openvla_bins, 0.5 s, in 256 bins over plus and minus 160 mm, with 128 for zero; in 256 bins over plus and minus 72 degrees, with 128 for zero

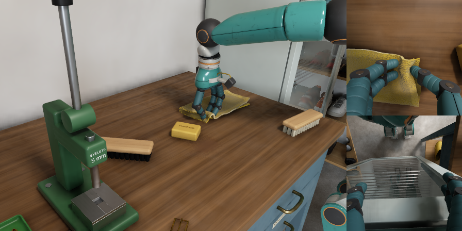R 566 -372 1020, -3 89 46, -71 31 -63, 126, tips 0 -75 146, 12 74 147, -12 74 147. L 102 -10 867, 4 85 53, -73 38 -57, 19, tips 0 19 145, 12 -18 146, -12 -18 146. Camera 1293, 3 -88 -46

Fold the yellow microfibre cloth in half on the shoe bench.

128 128 128 128 128 128 255 128 128 128 128 128 128 128 128 128 125 130 125 128 128 128 89 128 134 128 128 121 128 128 121 128
